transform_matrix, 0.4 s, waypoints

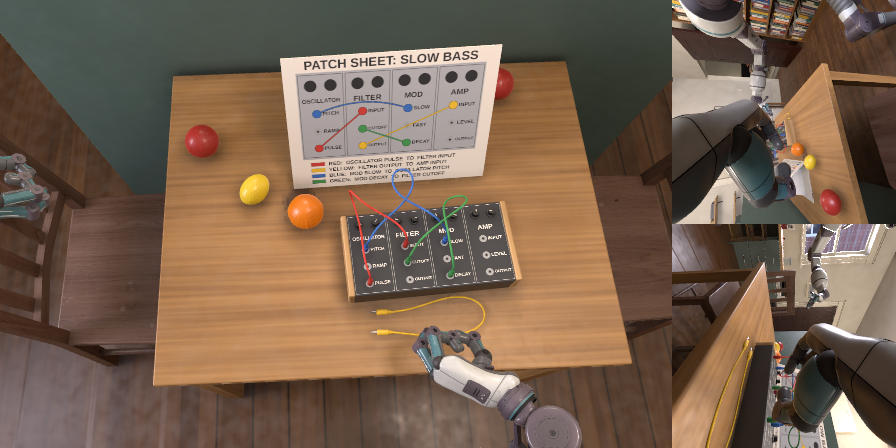R 550 -596 106, 81 23 -53, -12 96 24, 12, tips 24 35 133, 26 81 136, 9 55 93. L 647 152 250, 58 -50 -64, 65 76 0, 12, tips 24 -35 133, 26 -81 135, 9 -55 93. Base. Camera 332 -433 1154, 34 7 -94, 19 -98 0
right matrix: -0.568 -0.122 0.814 0.550 0.127 0.964 0.233 -0.596 -0.813 0.236 -0.532 0.106; gripper: 0.012; thumb: 0.024 0.035 0.133; index: 0.026 0.081 0.136; middle: 0.009 0.055 0.093
left matrix: -0.490 0.648 0.583 0.647 0.416 0.762 -0.496 0.152 -0.766 -0.001 -0.643 0.250; gripper: 0.012; thumb: 0.024 -0.035 0.133; index: 0.026 -0.081 0.135; middle: 0.009 -0.055 0.093
base: 0.000 0.000 0.000

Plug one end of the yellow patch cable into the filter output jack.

right matrix: -0.669 0.078 0.739 0.549 0.353 0.909 0.224 -0.585 -0.654 0.410 -0.636 0.098; gripper: 0.013; index: 0.025 0.081 0.135; middle: 0.009 0.055 0.092
left matrix: -0.497 0.639 0.586 0.647 0.411 0.769 -0.490 0.152 -0.764 -0.002 -0.645 0.250
